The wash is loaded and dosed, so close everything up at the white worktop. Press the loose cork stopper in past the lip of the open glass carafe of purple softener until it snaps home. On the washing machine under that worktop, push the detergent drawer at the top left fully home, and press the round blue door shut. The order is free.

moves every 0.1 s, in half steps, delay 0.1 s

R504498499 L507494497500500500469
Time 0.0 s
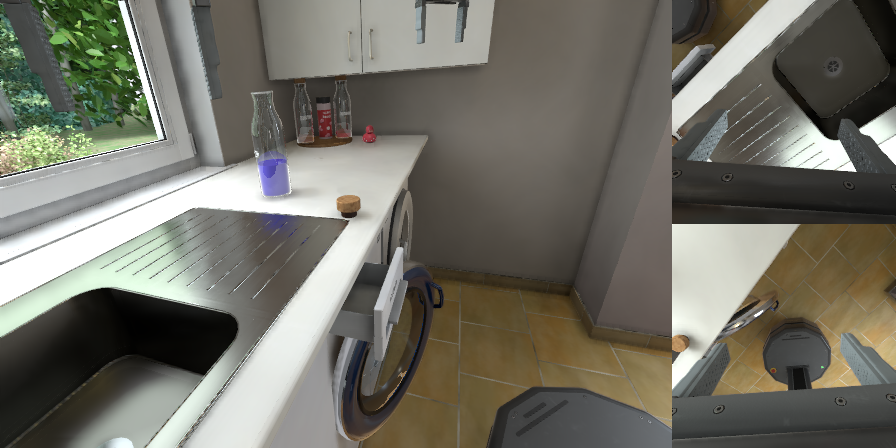C525 R566482471500600500591500542110e620453428 L457501323500600500409500458110e503399290

L506496499500502502500
L506498501499506504500
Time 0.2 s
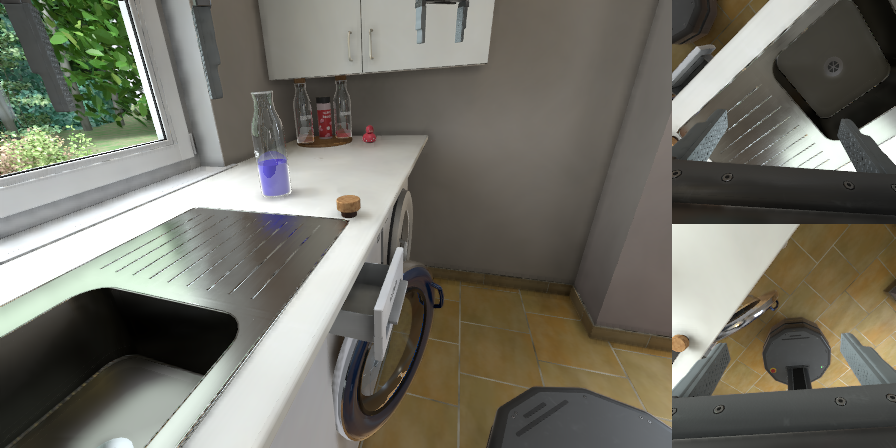C525 R566482471500600500591500542110e620453428 L457501323500600500409500458110e503399290

L509502507497514506500
L512508512495522507500
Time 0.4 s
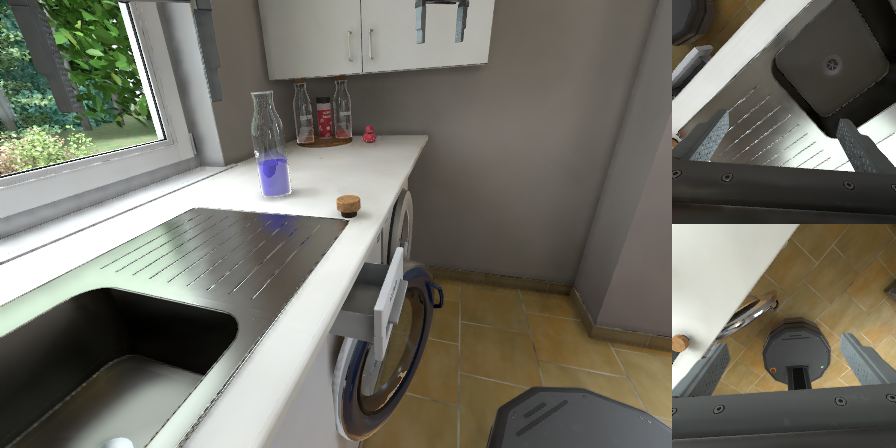C525 R566482471500600500591500542110e620453428 L457502324499600499408498461100e503399289

L514512518494526511500
L515514520492530513500
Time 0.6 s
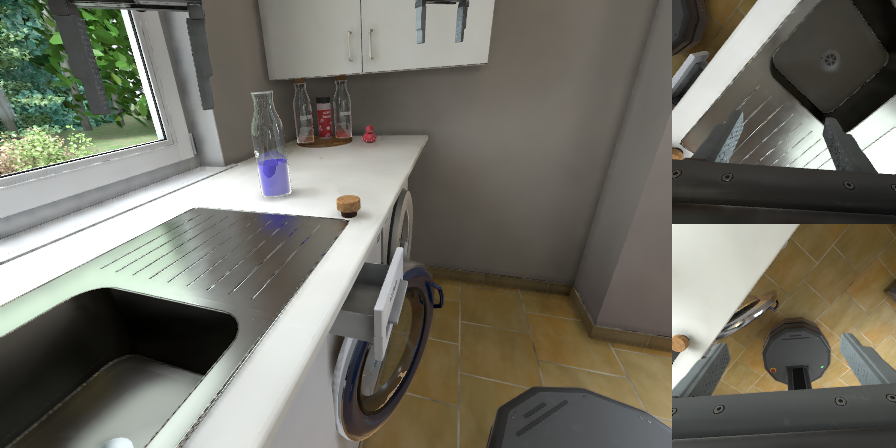C525 R566482471500600500591500542110e620453428 L458504325495600497405495470079e503402288

L515516522492532515500
L515516524492534515500
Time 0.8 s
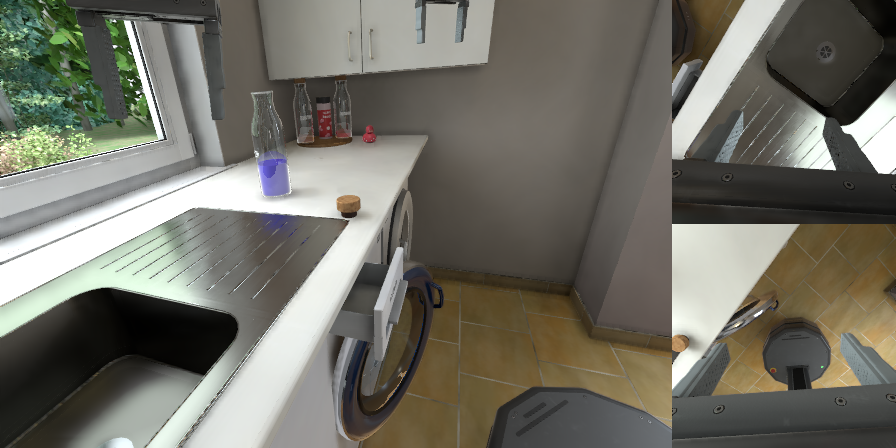C525 R566482471500600500591500542110e620453428 L459506328490599495402489481079e504406287

L516516527492534513500
L516518527492532513500
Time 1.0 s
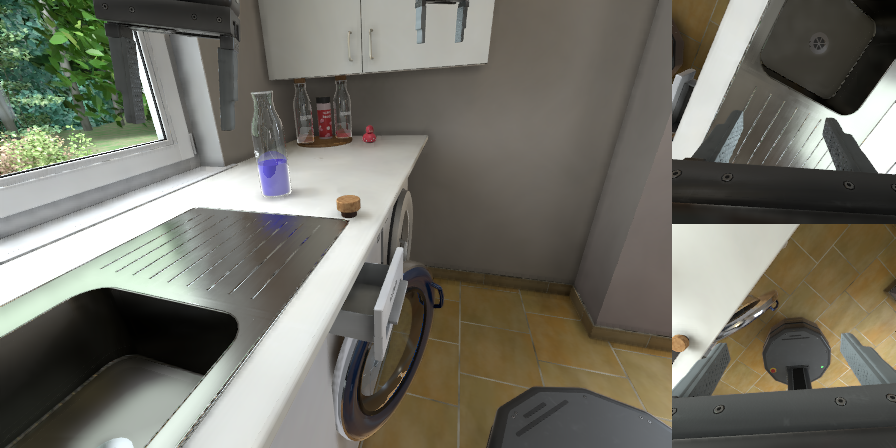C525 R566482471500600500591500542110e620453428 L460508331484598494402483495079e505411285

L516518527492532515500
L518518527492532515500
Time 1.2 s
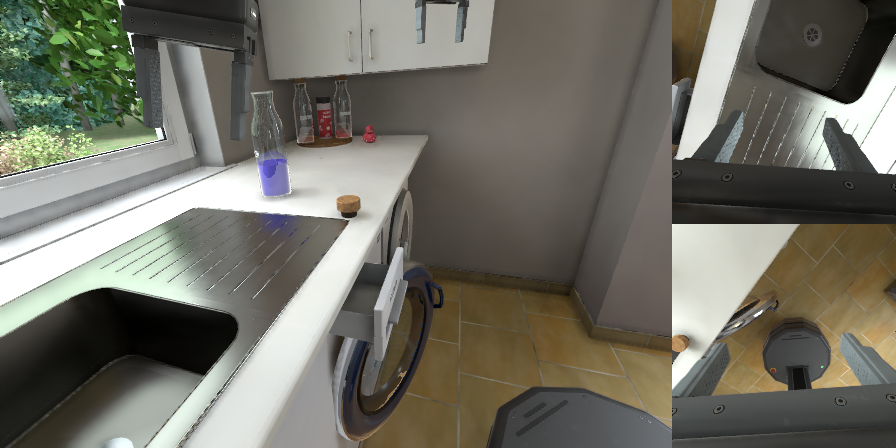C525 R566482471500600500591500542110e620453428 L462510334478597493403479507079e506418283

L518518529492532515500
L520518531492534513500
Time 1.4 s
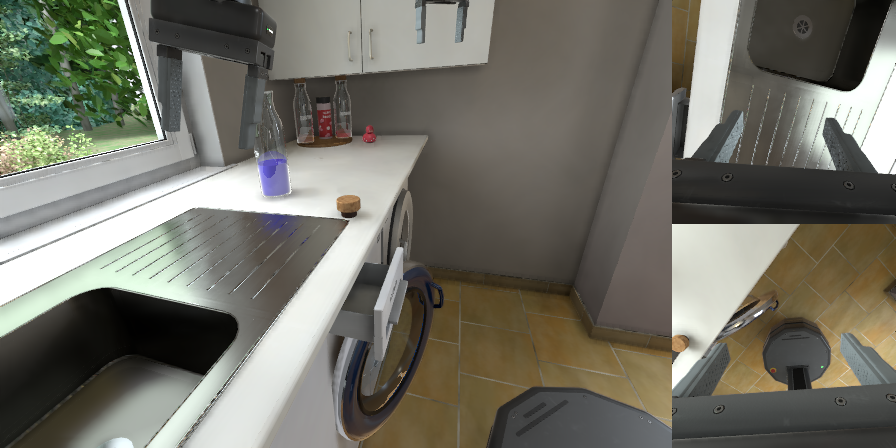C525 R566482471500600500591500542110e620453428 L464513338472596493406474520079e508425283

L522518531492534513500
L522518531492532513500
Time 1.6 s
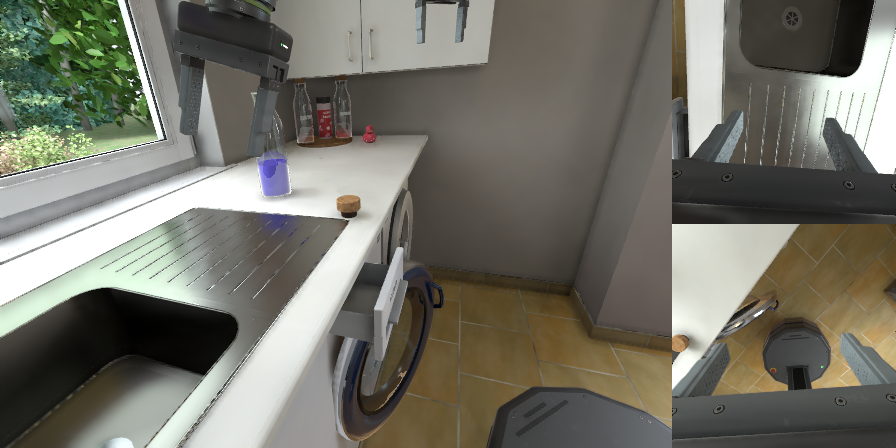C525 R566482471500600500591500542110e620453428 L465515341466594494411470533079e511433282

L523518534492532513500
L525518534492532513500
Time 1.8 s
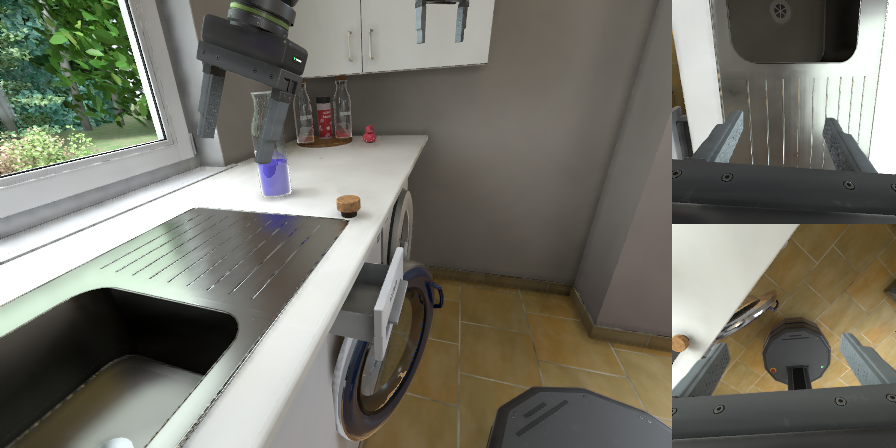C525 R566482471500600500591500542110e620453428 L467517345461592496417467545079e513440282

L525516536492532513500
L525516536492532513500
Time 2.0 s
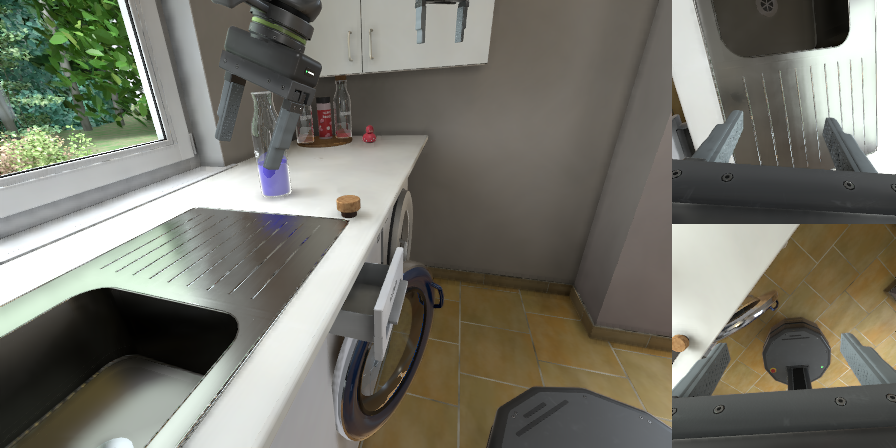C525 R566482471500600500591500542110e620453428 L470519349456590498425465556079e517448283

L527518538490534513500
L527518536490534513500
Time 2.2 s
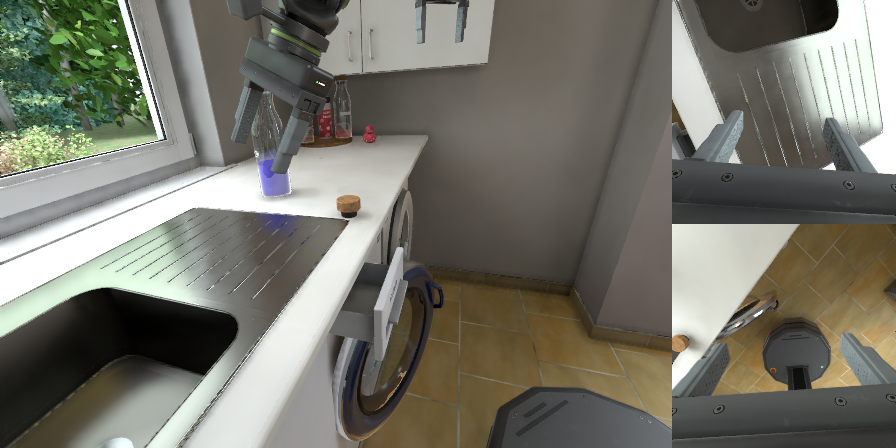C525 R566482471500600500591500542110e620453428 L473521353452588501434463566079e521456285

L529518539492532513500
L529518539492532513500
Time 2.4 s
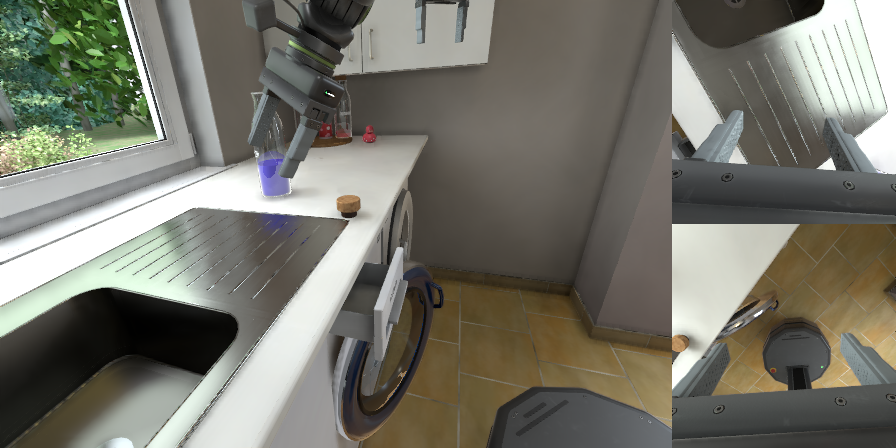C525 R566482471500600500591500542110e620453428 L475523358448585504445463575079e526463286

L531518539492532513500
L531518539492534513500
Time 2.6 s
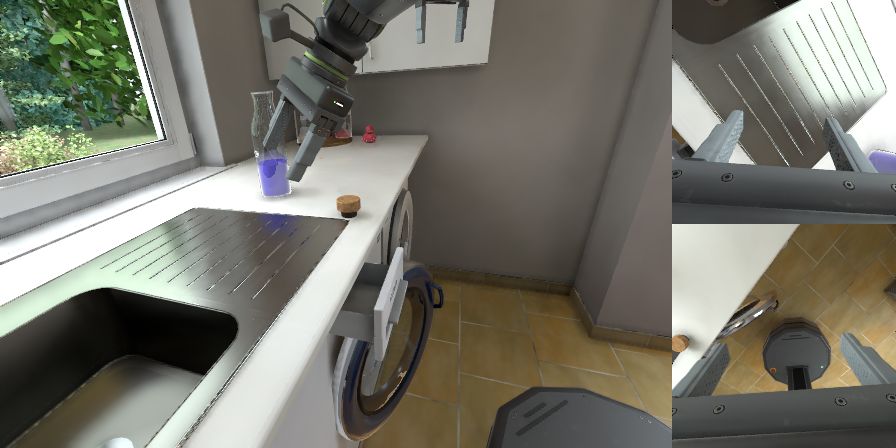C525 R566482471500600500591500542110e620453428 L478526362445583508457463582079e532469289

L530518541490534513500
L532518541490532513500
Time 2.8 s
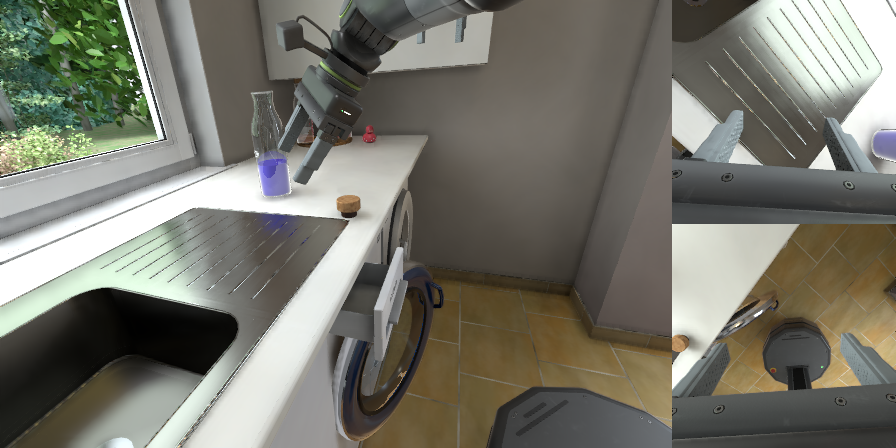C525 R566482471500600500591500542110e620453428 L481528367442581512470465588079e538475291

L532518541492532513500
L534520541492532513500
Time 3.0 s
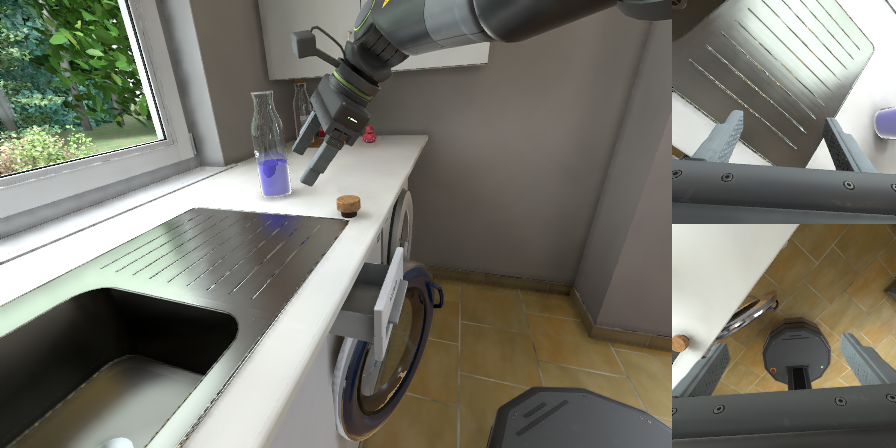C525 R566482471500600500591500542110e620453428 L485530371440578517482467593079e543480294

L534518543492532513500
L536518544490534513500
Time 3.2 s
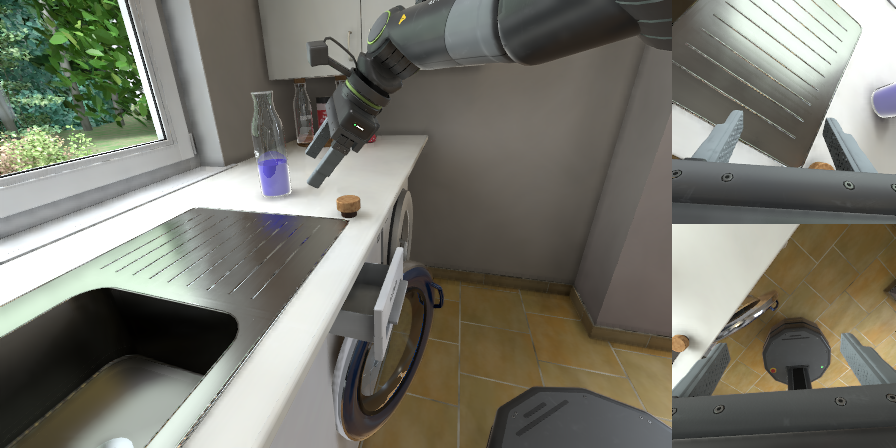C525 R566482471500600500591500542110e620453428 L488533376439576522496469595079e550484296

L538518544490534513500
L538518544492532513500
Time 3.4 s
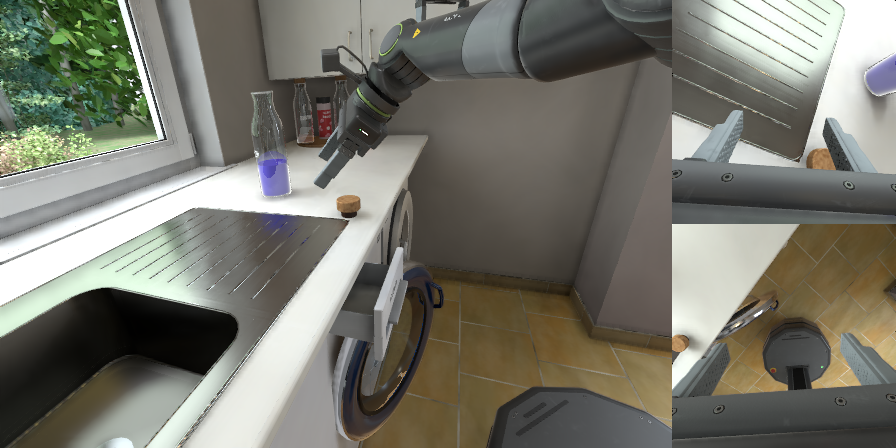C525 R566482471500600500591500542110e620453428 L492535381438574527510473596079e555487299

L538518544492532511500
L538520542492534511500
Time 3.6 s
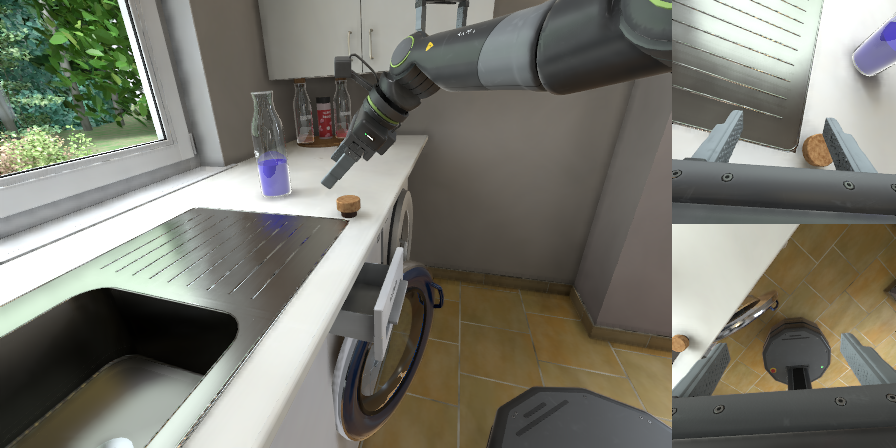C525 R566482471500600500591500542110e620453428 L496537386438572532522477595079e561490302

L536520542492534513500
L535520539492532513500
